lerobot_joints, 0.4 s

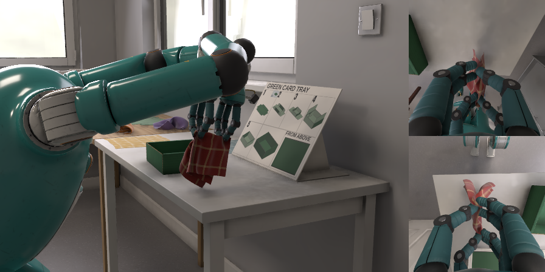R joints 133 50 -69 96 115 -103 -16, 458 -40 161, -16 -2 -99, -11 99 0, 0, tips 0 -6 143, 12 6 145, -12 6 145. L joints 139 34 -82 64 -62 100 -22, 537 -26 146, -23 -3 -97, 10 -100 1, 0, tips 0 7 143, 12 -8 145, -12 -7 145. Torso joints 270. Base. Camera 15 -1206 365, 36 92 -17, 93 -36 -1
{"right_j1.pos": 133.2, "right_j2.pos": 49.8, "right_j3.pos": -69.3, "right_j4.pos": 96.4, "right_j5.pos": 114.5, "right_j6.pos": -103.2, "right_j7.pos": -15.7, "right_grip.pos": 0, "right_thumb_x.pos": 0.0, "right_thumb_y.pos": -6.3, "right_thumb_z.pos": 143.3, "right_index_x.pos": 11.5, "right_index_y.pos": 6.2, "right_index_z.pos": 144.9, "right_middle_x.pos": -11.5, "right_middle_y.pos": 6.2, "right_middle_z.pos": 145.1, "left_j1.pos": 138.6, "left_j2.pos": 34.0, "left_j3.pos": -81.6, "left_j4.pos": 63.6, "left_j5.pos": -62.1, "left_j6.pos": 100.4, "left_j7.pos": -22.4, "left_grip.pos": 0, "left_thumb_x.pos": 0.0, "left_thumb_y.pos": 6.8, "left_thumb_z.pos": 143.3, "left_index_x.pos": 11.5, "left_index_y.pos": -7.7, "left_index_z.pos": 145.1, "left_middle_x.pos": -11.5, "left_middle_y.pos": -6.7, "left_middle_z.pos": 144.9, "t1.pos": 270.2, "forward.pos": 0.0, "left.pos": 0.0, "turn_left.pos": 0.0}

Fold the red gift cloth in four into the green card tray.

{"right_j1.pos": 136.5, "right_j2.pos": 47.9, "right_j3.pos": -74.7, "right_j4.pos": 88.3, "right_j5.pos": 124.2, "right_j6.pos": -105.7, "right_j7.pos": -19.8, "right_grip.pos": 0, "right_thumb_x.pos": 0.0, "right_thumb_y.pos": 4.0, "right_thumb_z.pos": 138.0, "right_index_x.pos": 11.5, "right_index_y.pos": -2.8, "right_index_z.pos": 140.9, "right_middle_x.pos": -11.5, "right_middle_y.pos": -2.6, "right_middle_z.pos": 141.0, "left_j1.pos": 136.6, "left_j2.pos": 30.9, "left_j3.pos": -80.5, "left_j4.pos": 55.2, "left_j5.pos": -56.7, "left_j6.pos": 106.5, "left_j7.pos": -25.7, "left_grip.pos": 0, "left_thumb_x.pos": 0.0, "left_thumb_y.pos": -3.7, "left_thumb_z.pos": 138.2, "left_index_x.pos": 11.5, "left_index_y.pos": 0.9, "left_index_z.pos": 141.0, "left_middle_x.pos": -11.5, "left_middle_y.pos": 1.0, "left_middle_z.pos": 141.9, "t1.pos": 270.2, "forward.pos": 0.0, "left.pos": 0.0, "turn_left.pos": 0.0}
